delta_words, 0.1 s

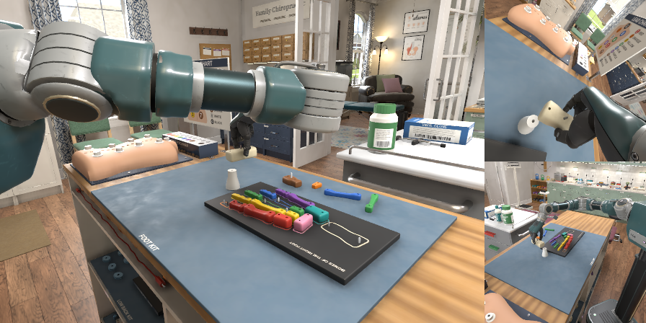R -11 241 889, 1 100 1, -51 0 86, 22, tips 15 20 124, 15 70 125, 6 45 63, -10 42 56, -22 42 51. Base. Camera 362, -1 30 95, 100 4 0

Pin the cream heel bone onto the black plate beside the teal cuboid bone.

R right 15 near 43 tipnear 1 ccw 13 tipleft 1 close 15t501513497i502486497m500500500r500500501l501499501
